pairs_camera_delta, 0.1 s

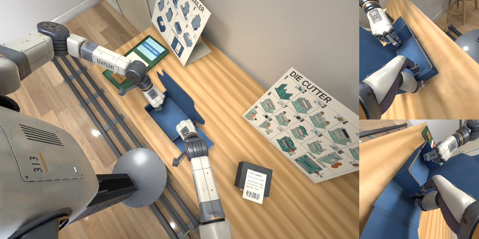R 40 56 784, 30 6 95, -64 -72 25, 1, tips 15 37 124, 24 51 126, 8 54 125, -10 43 56, -22 42 51. L -125 -74 841, -2 18 98, -65 -75 13, 4, tips 16 -32 124, 22 -51 122, 9 -51 123, -10 -43 53, -22 -41 51. Base. Camera 798, -7 -31 -95

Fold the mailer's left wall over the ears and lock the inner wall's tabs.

R: position x=+0 y=-4 z=-20 rotation rx=+0.0 ry=-4.2 rz=+0.3 grip=+1 thumb thumb_x=+1 thumb_y=+0 thumb_z=-1 index index_x=+1 index_y=+3 index_z=+0 middle middle_x=+0 middle_y=+0 middle_z=-1 ring ring_x=+0 ring_y=-1 ring_z=+0 little little_x=+0 little_y=+0 little_z=+0 | L: position x=-9 y=+2 z=+6 rotation rx=-1.1 ry=-1.7 rz=-0.4 grip=-4 thumb thumb_x=+3 thumb_y=-36 thumb_z=-17 index index_x=-1 index_y=+7 index_z=-3 middle middle_x=-4 middle_y=+13 middle_z=-7 ring ring_x=-1 ring_y=+0 ring_z=+4 little little_x=+1 little_y=+0 little_z=+0 | base forward=+0 left=+0 turn_left=+0.0
